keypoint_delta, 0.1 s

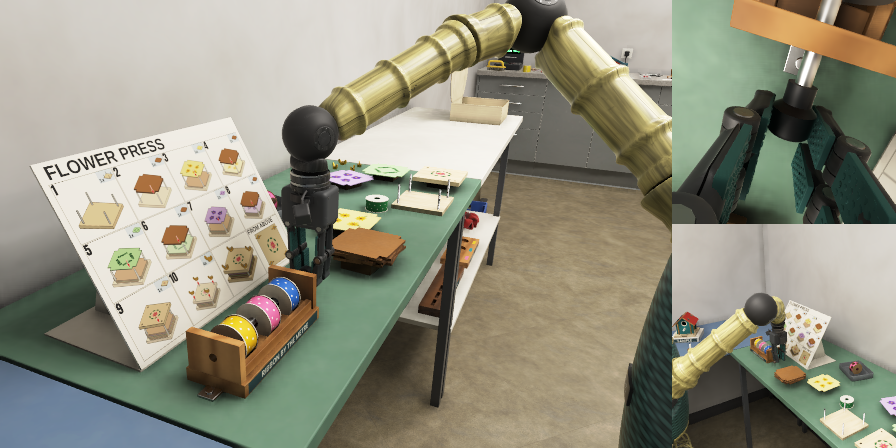R -35 397 807, 0 100 0, -91 1 41, 25. Camera 447, 1 36 93, 100 -2 0

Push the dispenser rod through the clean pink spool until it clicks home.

R496500489476501510522500490
